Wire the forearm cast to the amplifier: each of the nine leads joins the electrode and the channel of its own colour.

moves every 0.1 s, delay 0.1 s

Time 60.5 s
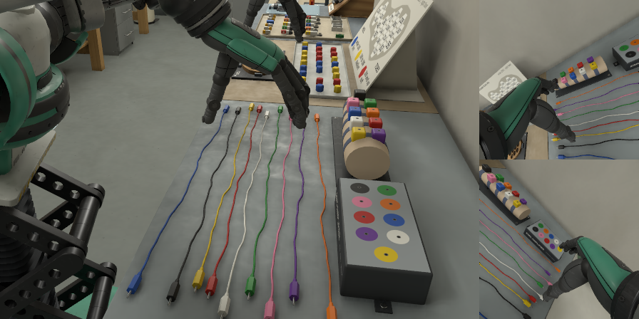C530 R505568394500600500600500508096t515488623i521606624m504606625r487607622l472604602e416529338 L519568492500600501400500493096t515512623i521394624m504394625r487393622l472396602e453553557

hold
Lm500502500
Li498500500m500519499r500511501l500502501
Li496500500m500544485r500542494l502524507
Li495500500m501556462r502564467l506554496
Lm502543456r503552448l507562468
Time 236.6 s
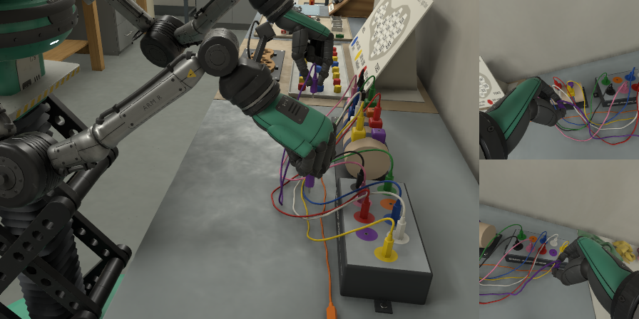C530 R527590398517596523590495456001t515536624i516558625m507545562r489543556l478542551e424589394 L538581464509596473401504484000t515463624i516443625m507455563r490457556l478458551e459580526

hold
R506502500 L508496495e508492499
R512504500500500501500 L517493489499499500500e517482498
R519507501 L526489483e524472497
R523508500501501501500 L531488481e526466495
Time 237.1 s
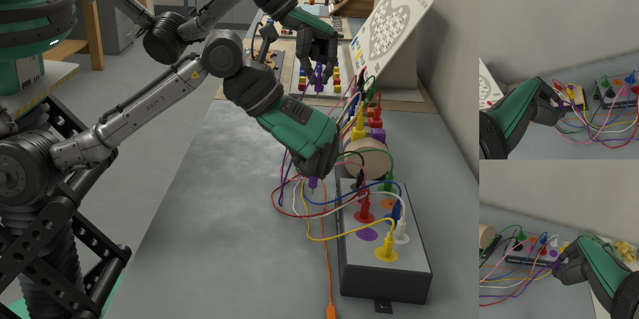C530 R529591398516596523590495456001t515536624i516558625m507545563r489543556l478542551e426588394 L539580463509596473401505484000t515463624i516443625m507455563r490457556l478458551e462576526

R525509498 L534488483499500500500e524465491
R524508494t503517494i503484494 L535490487e518470486
R521509489t503520492i503481492 L535494492e512476484
R519509486t504523491i504478491 L534497495499500499500
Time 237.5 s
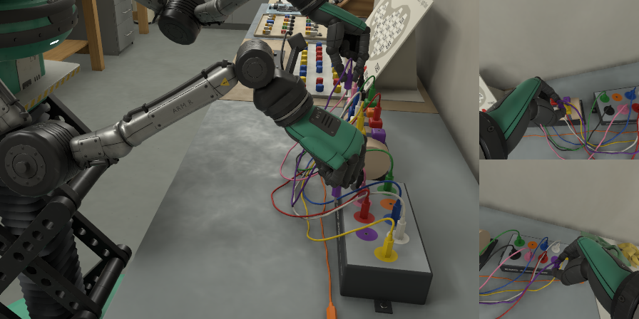C530 R539595397515596524589497455000t515536624i516558625m507545563r489543556l478542551e432584396 L554575456508596473402504483000t515463624i516443625m507455563r490457556l478458551e471563522

R517510485t504526489i505476489 L530503499
R515508486t504528488i505473487 L524508500
R509507490t505529486i506471485 L514515500
R505504495t504526489i505474488 L506519500
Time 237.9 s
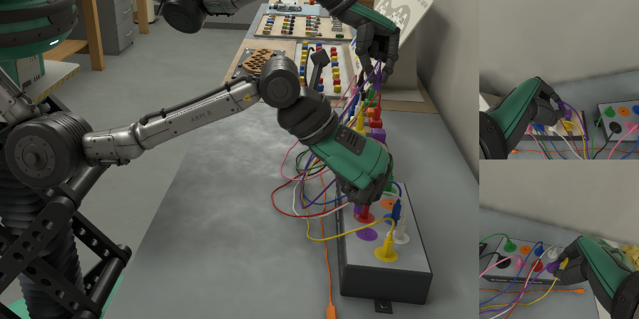C530 R546599391515596524589497455000t515537624i516558625m507545563r489543556l478542551e437581395 L566576455509596472402504483000t515463624i516443625m507455563r490457556l478458551e474556516

R502503498t503518493i503482492m500500499 L500523500
R502503498t502512496i502487495 L500523500
R502504498 L500524500
R502503497 L500522500
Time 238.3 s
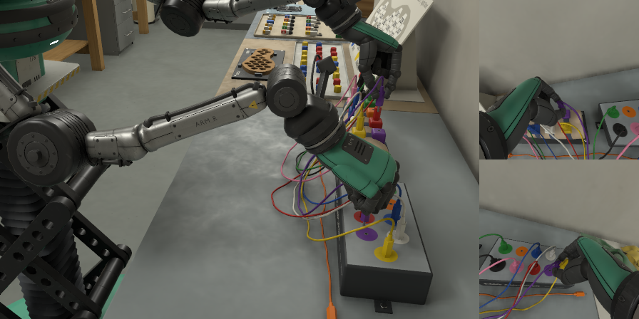C530 R548601390515596524589497455000t515537624i516558625m507545562r489543556l478542551e437580394 L568585455509596472402504483000t515463624i516443625m507455563r490457556l478458551e473558515

R502502498m500500501 L502517504
L504510508
R500500500 L506504510
L506501510
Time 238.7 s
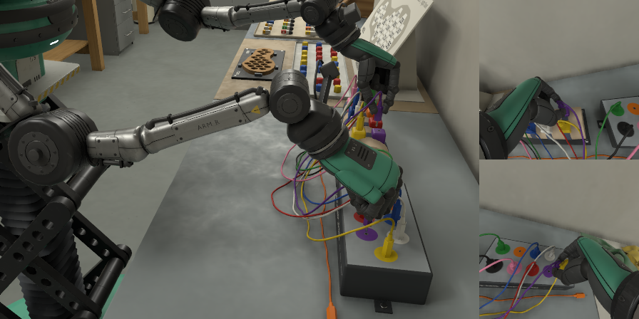C530 R549602389515596524589497455000t515536624i516558625m507545563r489543556l478542551e438580394 L569592456509596472402504483000t515463624i516443625m507455563r490457556l478458551e472561516

L505499507
hold
hold
hold
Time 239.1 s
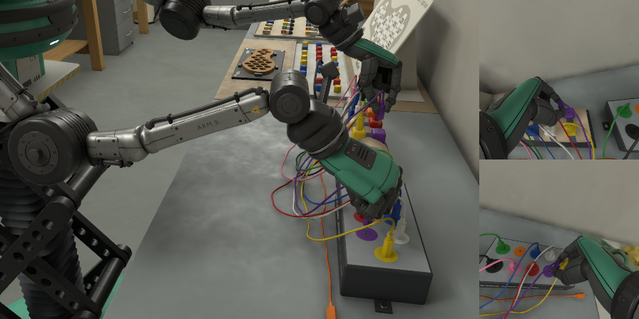C530 R549602389515596523589497455000t515536624i516558625m507545563r489543556l478542551e438580394 L571592459509596472402504483000t515463624i516443625m507455563r490457556l478458551e472560517

hold
R501502504500499501500 L500502497
R503504506e502497497 L500505495
R503506505 L500507495
R501507501 L500508498
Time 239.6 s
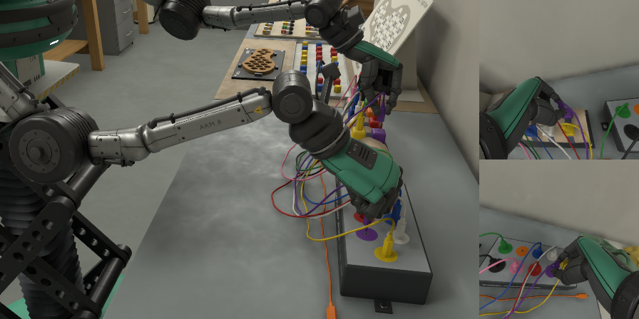C530 R549603390514596523590497456000t515536624i516558625m507545563r489543556l478542551e438579394 L571593458509596472402505483000t515463624i516443625m507455563r490457556l478458551e472560516

R500508501 L499508499
R499508501e497500496 L499508500
Re498499495
Rt503515495i503485494
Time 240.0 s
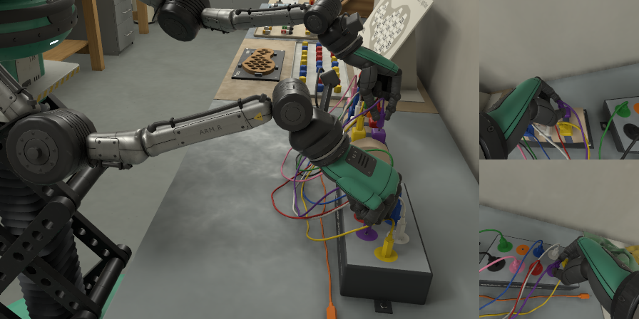C530 R550605390515596524590497456000t515536624i516558625m507545563r489543556l478542551e438579393 L570595457509596472402505483000t515463624i516443625m507455563r490457556l478458551e472560515

Rt503518494i503482493
Rt502521491i504479491
Rt502524490i504476490
Rt503528487i505473487 L500504502t504470486i506531484
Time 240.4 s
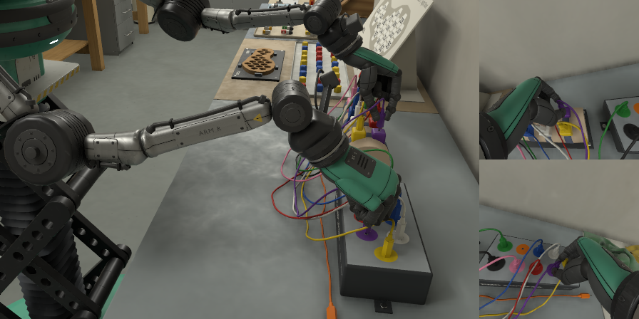C530 R549606390515596524590497456000t516537624i516558625m507545563r489543556l478542551e437579393 L570596457510595472402505483000t515463624i516443625m507455563r490457556l478458551e471560515

R500505499t505536480i508464479 L500507502t505464481i508537478
R500509499t505537479i508463478 L500512502t505463480
R499513499 L500516502i508538477
R499515499t505537480 L500517502
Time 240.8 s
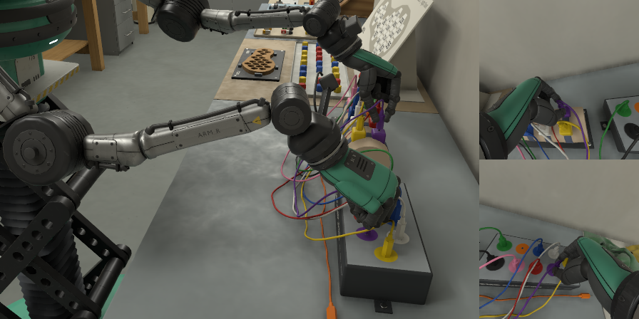C530 R549607390515596524590497456000t515538623i516558625m507545563r489543556l478542551e437579393 L570597457510595472402506483000t514463623i516443625m507455563r490457556l478458551e471561515

R499516499 L500519503
R500517499 L500521503
R500517499 L500521503
hold
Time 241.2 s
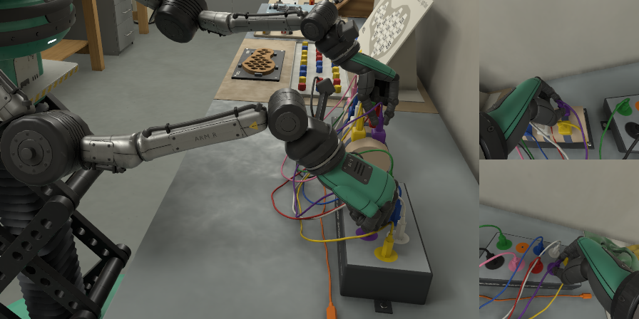C530 R549608390517596524590495456000t515538623i516558625m507545563r489543556l478542551e437580393 L570598457511595472402507484000t515462623i516442625m507455563r490457555l478458551e471562515

hold
R500508499 L501508501
R500501500t505536480 L500501500t505465481
R500500500t503527487i505471485m499500502r500499502l500499501 L500500500t504474488i506530485m500500502r500501502l500501501
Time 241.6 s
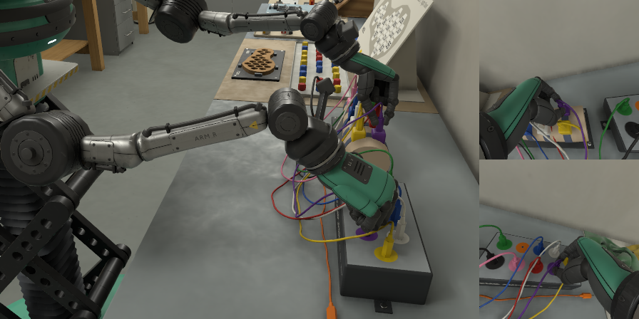C530 R549608390516596524590496456000t515539623i516558625m507545563r489543556l478542551e437580393 L570598457511595472402506483000t514462623i516442626m507455563r490457555l478458551e471562515

Rt501508497i502490496m499498507r500499503l501498505 Lt502493497i502511495m500501506r500501503l501502505
Rt500493501i499504500m499499507r501498508 Lt501506501i499496500m500503508r500503507l501501506
Rt500491501i498506500m500499509r500499505 Lt501508501i499494500m500501508r500502509l501502507
Rt500490501i498505500m500500507 Lt501509501i499494500r500501509
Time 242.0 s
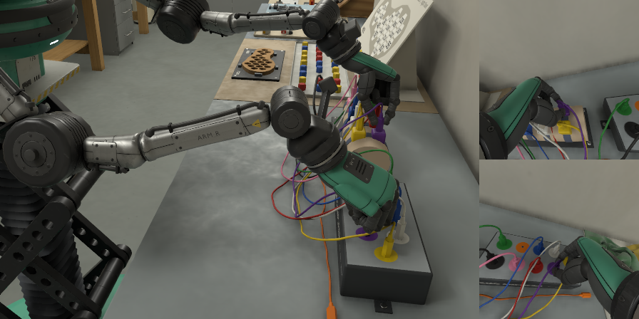C530 R549608390515596524590497456002t515536624i516561625m506544569r490541561l478540555e437580393 L570598457510596472402505483001t514464623i516439625m507457569r490460560l479460555e471562515

Rt500495500i499504500m500500506r500500502l500500502 Lt501508501m500499503
Rt500499500i500501500m500500504 Lt501507501i500499500m500500502r499499504l500500501
R500497500i500499500r500500502 L499499501r499499503
R500489499r500500502l500500502 L499491502501500500500t500506501i500501500
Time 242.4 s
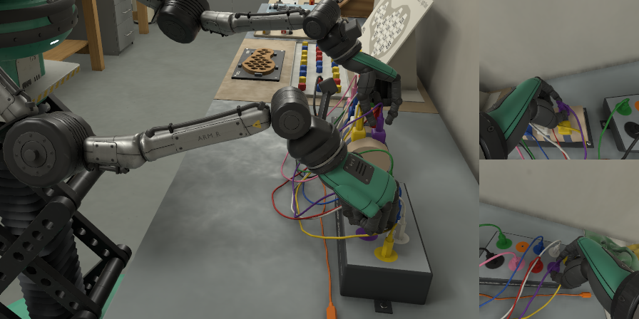C530 R549608390514596524590498456011t515529624i515565625m506543576r490541564l478540557e437580393 L570598457509596472401505483008t516469624i515435625m507456574r490460567l479461559e471562515

R500479498499499500500 L499480503t499506501r500499501
R500468497498499501500r500499501 L499468504502501500500e507488505
R499462497497498501500t500499500i500501500m500500499r500499501l501499501 L499461506503502501500t499504500i500499500r501500499e508485506
R496464493496497501500m500500498 L497461516506503501500t499499500r500500498e508487512
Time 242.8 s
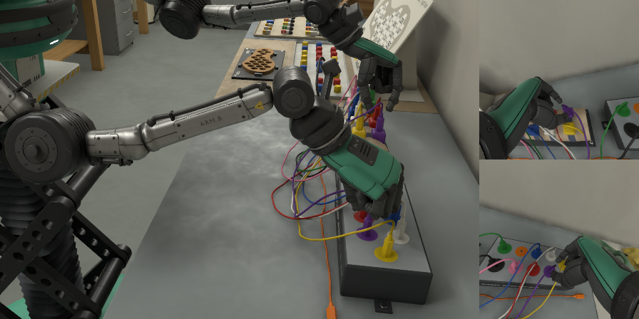C530 R549599389513597522590497457009t515529624i515564625m506543577r490541566l478540559e438578392 L570589458509596474401505484014t516475625i515436625m507457574r490459569l479461559e472560516

R493472489495496502500 L493468529508503501500t500497499r500500498
R491484485493495503500m500500498 L489480542510504501500r500500498
R489495485492494503500 L487492551511505501500
R488502484492494503500 L485500556511505501500
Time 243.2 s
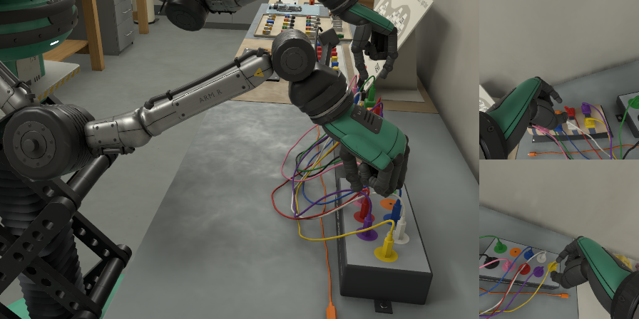C530 R546590384510598515593497462011t515528624i515565625m506544575r490540566l479539560e440574388 L567578471507599485401505489012t515472624i515435625m507457574r490460567l479461559e474557524

R488503485492494503500 L485500556511505501500
R488504484492494503500 L484500555512505502500
R488505484492494503500 L484501555512505502500
R489506484492495502500 L485500555512504501500e487500540
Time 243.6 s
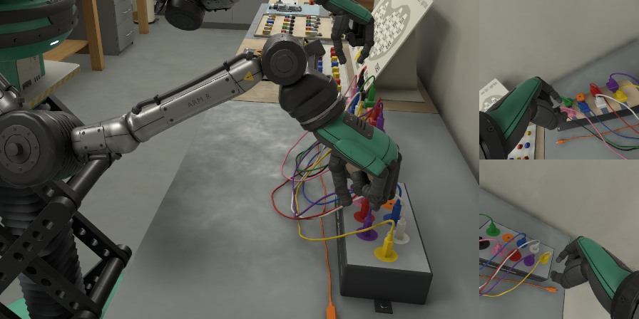C530 R541591378505600504596496471011t515528624i515565625m506544574r490540566l479539560e437575384 L561578494505600501400505497012t516472624i515435625m507457574r490460566l479461559e471561540

R490507486491494502500 L485501555512504501500
R490509488491494503500 L485506553513505502500
R490513488491493503500 L486515549513505502500
R490520487492495503500 L490531536511505502500
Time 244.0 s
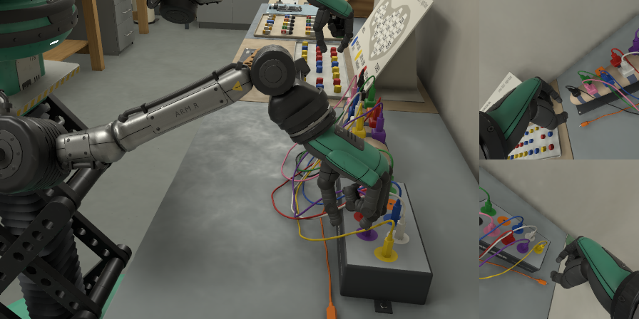C530 R537594372502600492598497479011t515528624i515565625m506544574r490540566l479539560e433575380 L555580516504598517400503504012t516472624i515435625m507457574r490460566l479461559e465561555

R490527487494496502500 L494546522508503501500
R493531490495497502500 L498556509506502501500
R495532493496497501500 L500556502506502500500
R497530496496497501500 L500551499505502500500
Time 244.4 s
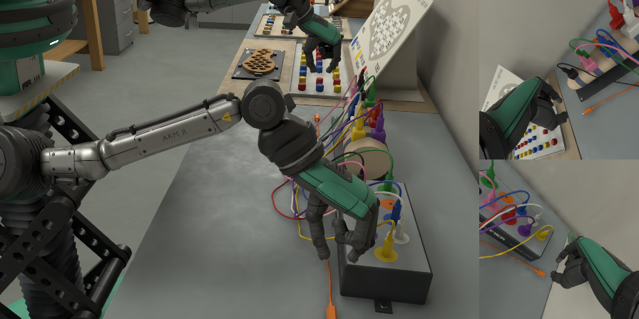C530 R534605367500599484599498485011t515528624i515565625m506544574r490540566l479539560e429578378 L552598525504596528400501509012t516472624i515435625m507457574r490460566l479461559e458565562

R498526498497498501500 L500544499504502500500
R499520499498498501500 L500534499503501500500e498506496
R499515499498499500500 L500525499503501500500
R499508499 L500514500
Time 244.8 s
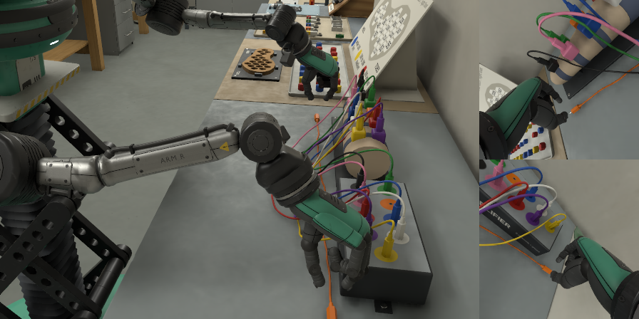C530 R533615366499598480599499488011t515528624i515565625m506544574r490540566l479539560e426580378 L552615524504594533401500511012t516472624i515435625m507457574r490460566l479461559e456570560

hold
hold
hold
hold
R501508499 L500508500500501500500
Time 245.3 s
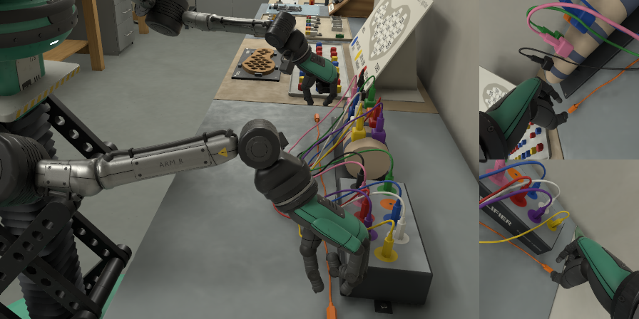C530 R533616366499598479599498488011t515528624i515565625m506544574r490540566l479539560e426580378 L552617524504594534401500512012t516472624i515435625m507457574r490460566l479461559e456570559

R501516498 L500516500500502500500
R501520498 L499520500499502500500
R500517499 L500517501
R500513500 L500513501500501500500
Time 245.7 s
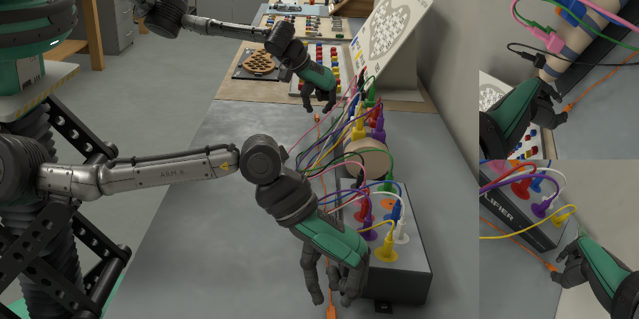C530 R533622365499598479599499488011t515528624i515565625m506544574r490540566l479539560e426581379 L552623524505594533401500514012t516472624i515435625m507457574r490460566l479461559e455572559

R500510500 L500510500
R500507500 L499507500
R500506500 L499506500
L500503500
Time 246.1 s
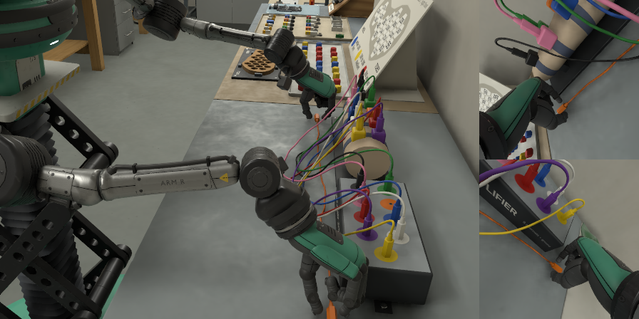C530 R533626365499598479599498488011t515528624i515565625m506544574r490540566l479539560e425581380 L552627525505594534401500514012t516472624i515435625m507457574r490460566l479461559e454573558

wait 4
L500501500
L500502500
Li499499500
Lt499499500
hold
L500502500t500499501
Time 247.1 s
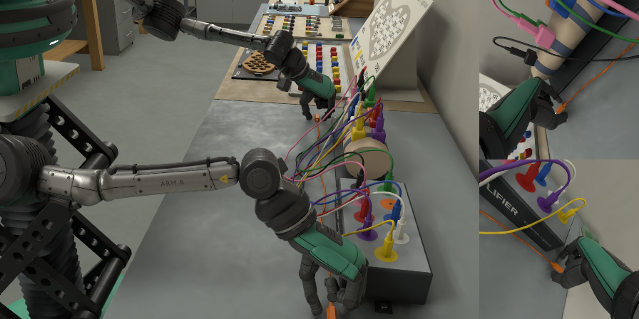C530 R533626365499598479599498488011t515528624i515565625m506544574r490540566l479539560e426582380 L552627524505594534401500514011t515472624i515435625m507457574r490460566l479461559e454573558

hold
Rt500505500i500495500 Lt500496500i500504500
Lt501494500
Rt500505500i500495500 Li501505500
Rt501505500i501494500 Lt501495500i501506500
Rt501505500i501494500 Lt501495500
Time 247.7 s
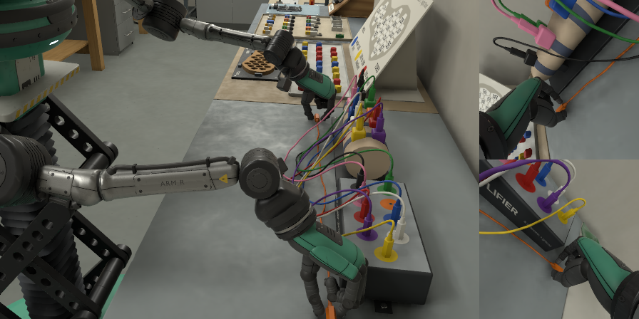C530 R533626365499598479599498488005t514532624i515561626m506543574r490540566l479539560e425582380 L552627524505594534401500515006t514468625i515438626m507457574r490460566l479461559e454573558

Rt501505500i501494500 Lt501495500i501506500
Rt501503499i501496499 Lt500499499i500504499
Rt501507498i501492497m500500498r500500498l500500498 Lt501495498i501507498r500500499
Rt501508497m500500497r500500497 Lt501492497i502509497m500500497r500500497l500500498
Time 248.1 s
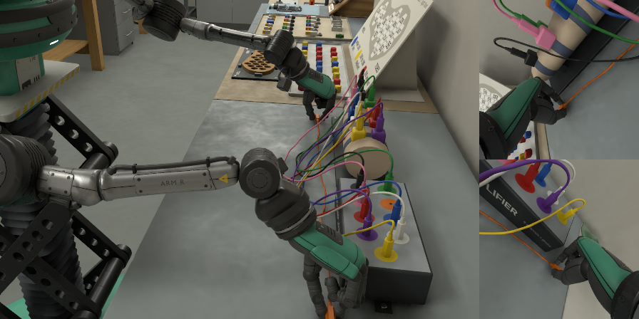C530 R533626365499598479599498488002t515534625i516558627m506543574r490540566l479539560e425582380 L552627524506594534401501515001t515465625i515440626m507457574r490460566l479461559e454573558

Rt501510497i502490497m500500497l501500497
R495501501m500500497r500500497 L495502501m500500497r500500497l501500497
R487499502t501509498m500500497l501501498 L487501502m500500497r500500497
R477499504m500500497r500501498l500501498 L477500503m500500497l500499498
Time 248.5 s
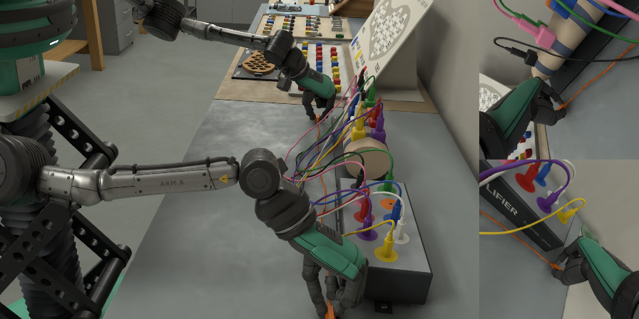C530 R533626365499598479599498488000t515535624i516557626m506544571r490540563l479539557e425582380 L552627524506594534401501514000t515464624i516441626m507456571r490460563l479461557e454573558

R468499505 L469500504500501501500m500500497r500499498l500499498
R459500507 L461500505
R452500508501499500500i500491497m500500499r500501498l500500499 L455500506500501500500
R448500509 L450500507500501500500e471491532
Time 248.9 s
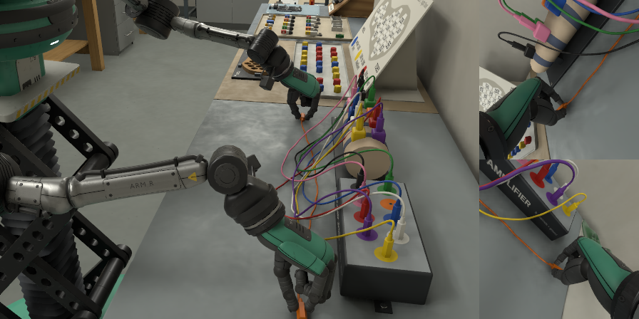C530 R521626367499598479599498488000t515535625i517556626m506544568r490541561l479540555e413586377 L541627526505594533401500515000t515464624i516442626m507456568r490459561l479460555e447573566

R445500510500499501500 L448500506500502500500e472486532
R445500510 L447500507501502501500
R445501510e447492489 L447500507
R445501509e446489491 L447500507500501501500
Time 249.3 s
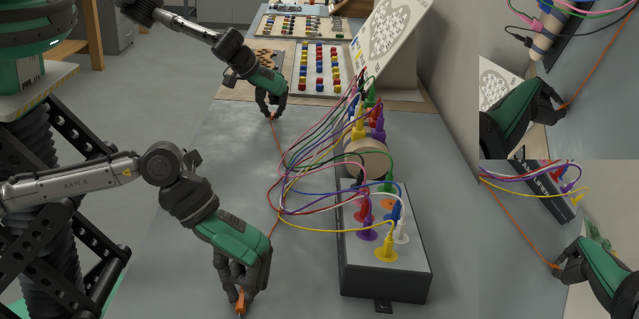C530 R500626371500598479599498490000t515535625i516556626m506544567r490541560l479540554e392587373 L521627528507594533402501518000t515464624i517442626m507456568r490459561l479460555e435569578

R444501510500499501500e446486495 L448500506500502500500
R445501510e446485501 L449500506
R447501509e448483504 L451500505500501501500
R453501507e453483507 L456501505500501501500
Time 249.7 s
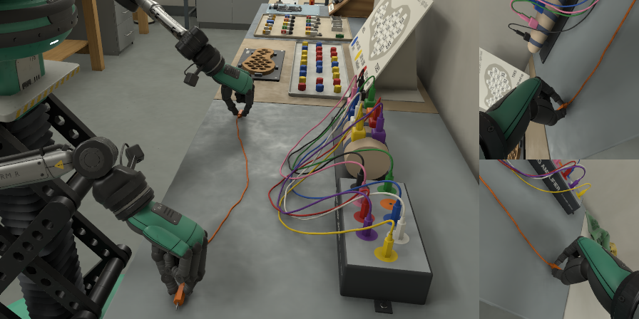C530 R478626375500598479600498491000t515535625i516556626m506544567r490541560l479540554e371582370 L500627531508594533402501520000t515464624i517442626m507456568r490459561l479460555e426559588

R460501507500499501500e460484508 L462501504
R469501505 L470501503501501501500
R477502504 L478502503
R486502502t501504499i501496499 L487502502t501497499i500504499
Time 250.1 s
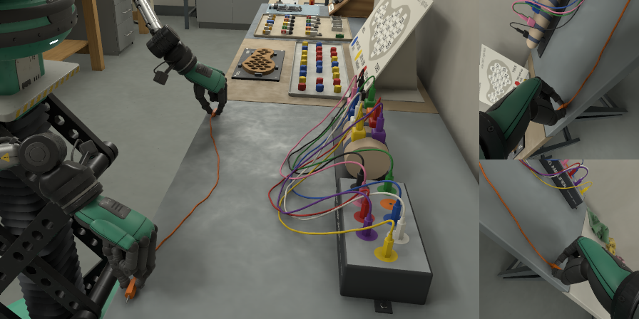C530 R462626378500598479600498492000t515535625i516556626m506544567r490541560l479540554e354575374 L484627532508594533402501521000t515463624i517442626m507456568r490459561l479460555e422549593

Rt500499500i500499500 L494502501t500501500i500501500
Ri500501500 Li500499500
Rt500498500i500501500 Lt500502500i500499500
Rt500498500i500502499 Lt500502500i500498500
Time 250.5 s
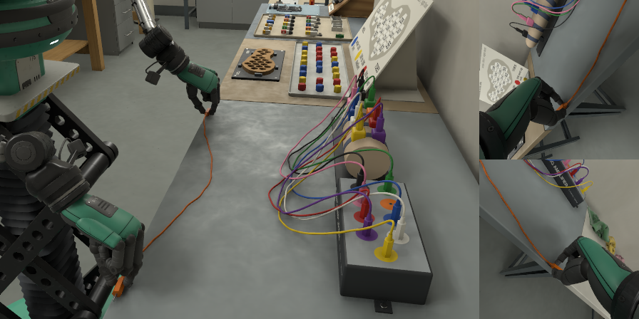C530 R458626379500598479600498492002t515534625i516558626m506544567r490541560l479540554e351573375 L481627533507594533402500521001t515464624i516441626m507456568r490459561l479460555e421547594

Rt500497500i499503500 Lt500503500i500497500
Rt500494500i499508499m500500502r500500502l500500502 Lt500505500i499494499m500500502r500500502l500500502
Rt501496500m500501503r500498503l500499503 Lm500500504
Ri499508499m500501504r500498503 Li499494499m500500505r500500503
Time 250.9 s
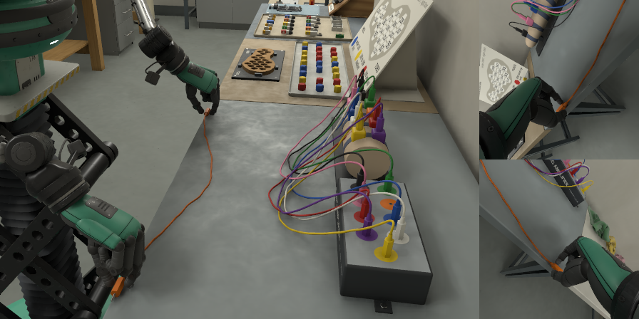C530 R458626379500598479600499491008t514530625i515562625m506544568r490541561l478540555e351573375 L480627533507594533402500521006t515468624i516438625m507456569r490459562l479460555e421547594

Rm500500502r500499503l501499503 Li499496500m500501503l500500502
R500501501497501498500i500499500m500500502 L501501500502499497500m499500502r500500502
R499502502491503496500m500500502r500500502 L500501499506497493500m499500502r500500502
R498502503485505493500t500501500r500500502l500500501 L498502499510496490500i500501501l500501501
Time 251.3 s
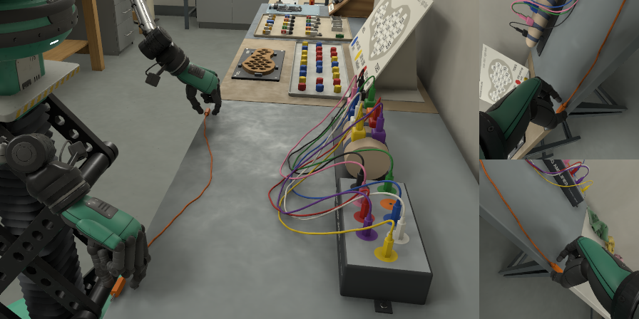C530 R458626378500597478600498491012t515529625i515567625m506544571r490540564l479539558e350574376 L481627533508594534402501521010t515470624i515433625m507457573r490459564l478460557e421548594

R498502504483506493500i500497501m500500502 L498502499511495488500i500502501r500501501
R499502504483506493500 L498502499511495488500
R499502503483506493500i500498500m500499501 L498502498511495488500l501500501
R499502503483505492500 L498503498512495488500l501500501
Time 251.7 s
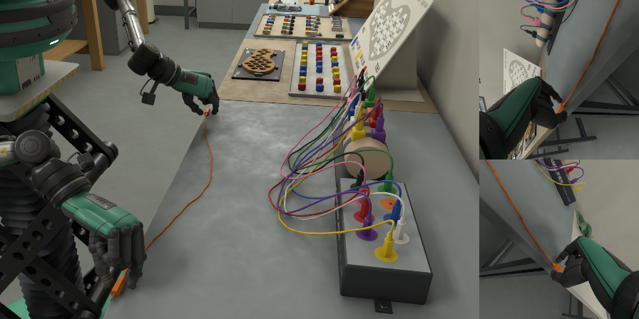C530 R458627379507589455598484485010t515530625i515564626m507544574r490540566l479539559e347579388 L480628533521585549402515515010t515470624i515434626m506457574r490460566l478461559e418560590

R499502503483505492500 L499503498512494488500
R499503503482505493500i500501500e499508528 L499502498511494488500
R500503503482506493500 L499502498511495488500
R500502503483506493500 L499503498511495488500
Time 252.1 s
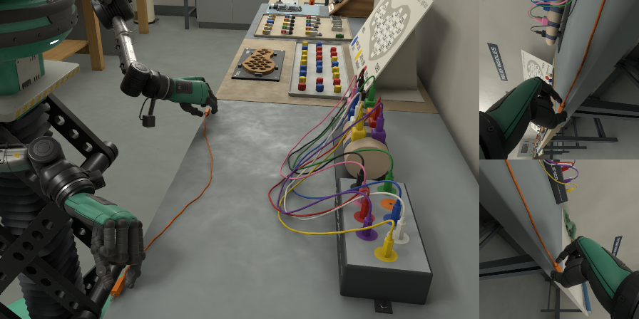C530 R457627379511575435594471483009t515530625i515563625m507543574r490540566l479539559e346583400 L480628532530572563405529511010t515470624i515435626m506457574r490460566l479461559e416572582

R500502502483505492500 L499503499512495488500
R500502502483505492500 L499503499512495488500
R500503502482505493500 L499503499511495488500e493520480
R500502502486505494500 L499502499509496490500
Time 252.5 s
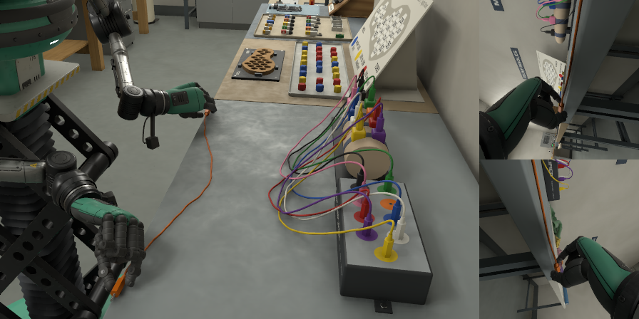C530 R457627379513559420589458484009t515530625i515564626m507543574r490540566l479539559e348586407 L480629532535557574410541511010t515470624i515435626m506457574r490460566l479461559e415581575

hold
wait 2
L500500500
hold
R500500500497501501500e504502497 L501500499502498500500e495505493
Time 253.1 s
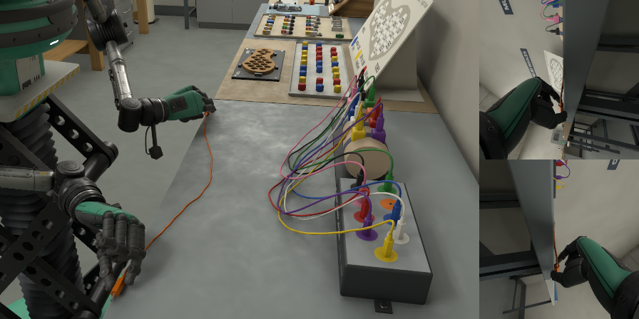C530 R457628380512548413586452485009t515530625i515564626m507543574r490540566l479539559e351589409 L480629532537548580413548512010t515470624i515435626m506457574r490460566l479461559e413585571

R501501500492504501500e511506493 L501501498507495499500e491513484
R501502500489506502500 L501502497510492499500e490518476
R502502500488507502500e518510498 L501502497512491499500e491518473
R502502501488507502500e520510496 L502501498512491499500e492516472
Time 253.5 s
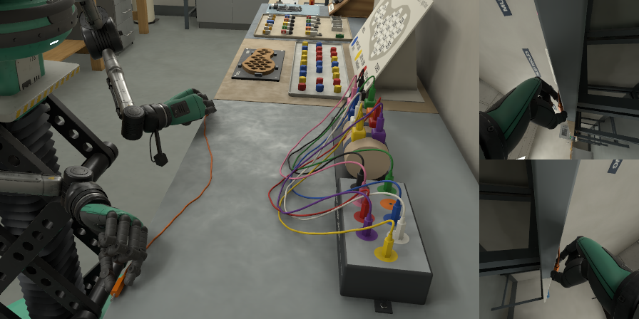C530 R457628379506539408586452485009t515530625i515564626m507543574r490540566l479539559e354591408 L480629532532539586413548510010t515470624i515435626m506457574r490460566l479461559e410589565

R502501501488507502500e521509495 L501502498512491499500e492514472
R501502501490506502500 L501502498510492499500e493512476
R501501500493504502500 L500501499507495499500
R500501500496503501500 L500500500504497500500e496504491
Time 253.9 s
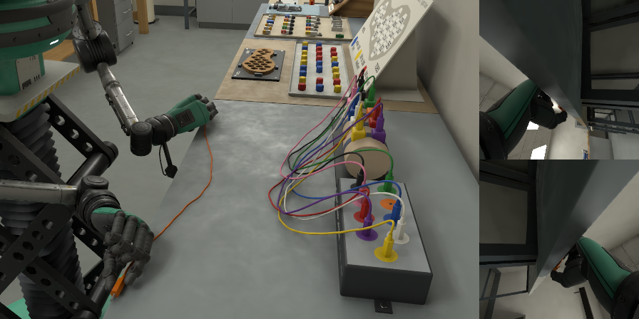C530 R458628380497524403586452485009t515530625i515564626m507543574r490540566l479539559e362594407 L481629531521525594413549507010t515470624i515435626m506457574r490460566l479461559e407595554

hold
L500500500
hold
Rt500506500i501495500 Lt500496500i500507499
hold
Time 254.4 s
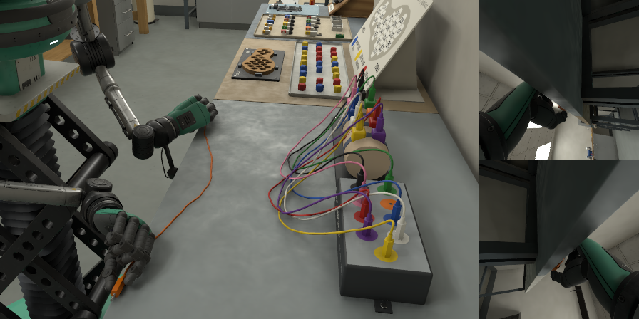C530 R458628380495522403586452485009t515530625i515564626m507543574r490540566l479539559e363595408 L480629531520523595413548507010t515470624i515435626m506457574r490460566l479461559e406596552

Rt500506500i501494500 Li501506500
Rt500506500i500494500 Lt500497500i500505500
Rt500505498i500495498 Lt500497500i500499500
Rt501517493i502484493m500500498r500501498l500501498 Lt500497500
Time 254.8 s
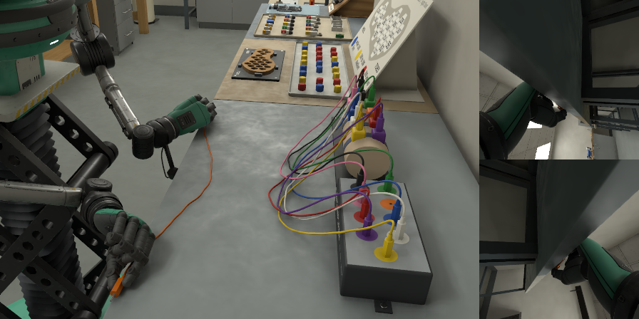C530 R458628380495522403586452485002t515535625i516559626m507543574r490540566l479539559e363595408 L480629531520523595413548507003t515467624i516441626m506457574r490460566l479461559e406596552

Rt503527487i505474487m500500497r500500497l501500497 Lt501491497i502512496m500500499r500500499l500500499
Rt504530486i506471486m500500497 Lt502481492i504524490m500500497r500500497l500500497
Rm500500497r500500497l501501497 Lt504472487i506532485
Rm500500497r500500497l501500498 Li505530485m500500497r500500497
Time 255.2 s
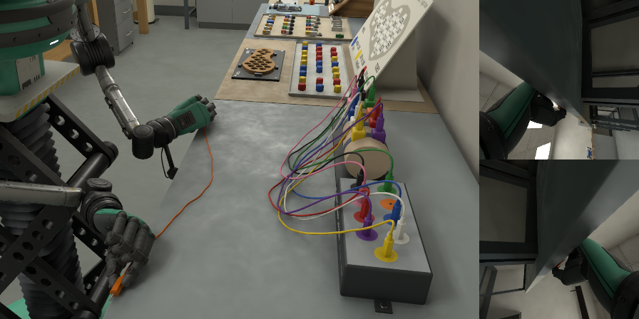C530 R458628380495522403586452485000t515537624i516558625m507543572r491540564l479539557e363595408 L480629531520523595413548507000t515465624i516442625m506457574r490460565l479461559e406596552

Rm500500497l500500498 Lm500500497r500500497l501499498
Rm500500497r499500497l500500498 Lt506480492i503522490m500500497l501499498
Lt506488496i502514495m500500497r500500497l501499498
Rm500500497r500501497l500501498 Lt506489496i502513495m500500497r500500497l500500498
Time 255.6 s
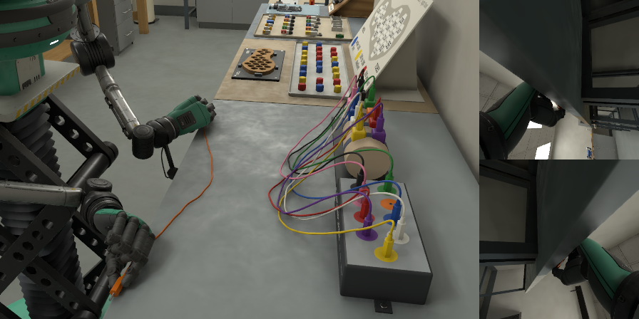C530 R458628380495522403586452485000t515537624i516557625m507544568r491540560l479539554e363595408 L480629531520523595413548507000t513464623i516444625m506456569r491460561l479460555e406596552

Lm500500497l500500498
R500498500501499500500m500500497r500501498l500501498 L500499500499500500500t503488496m500500497r499499498l500500498
R500490502508499499500 L499491498492501501500e487499502
R500482504515498499500 L499482496485503503500m500500497r499499499l500499498e474497503
